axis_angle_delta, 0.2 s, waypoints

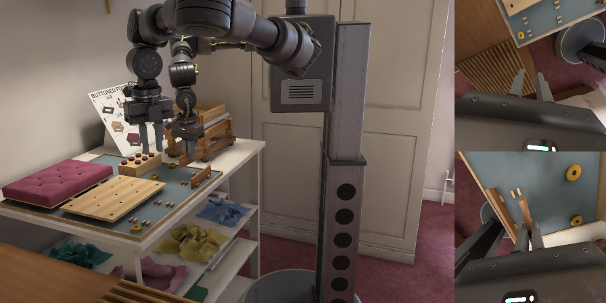R 410 12 89, 0 0 -100, 88 -47 0, 7. L 430 401 255, 0 0 -100, -83 -56 0, 24. Base. Camera 167 1342 575, 8 -94 -33, -100 -7 -3

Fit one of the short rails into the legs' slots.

right position: -0.1 -4.3 2.9; rotation: -0.01 0.00 -1.00 8.9; gripper: 0.0
left position: 0.0 -0.1 0.0; rotation: 0.99 -0.14 0.03 0.1
base: 0.0 0.0 0.0
